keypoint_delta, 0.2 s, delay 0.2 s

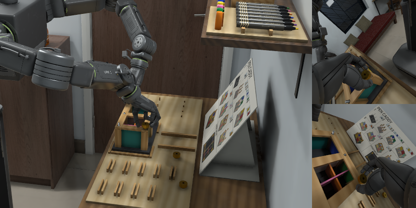R -7 748 1369, -2 100 -1, 97 2 24, 32, tips 12 17 104, 20 62 105, 5 61 105, -8 34 50, -18 34 45. L -68 748 1559, 1 100 2, 38 -2 92, 30, tips 14 -18 105, 20 -61 106, 4 -61 105, -8 -34 50, -19 -34 45. Base. Camera 868, 2 44 90, 100 -4 0

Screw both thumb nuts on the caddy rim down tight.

R500497498513501477497499527t500499500i500500500m500500501r500500504l501498503 L500498502472500502524498487t499501500i500499500m501500500r500500504l501501503 B500500500
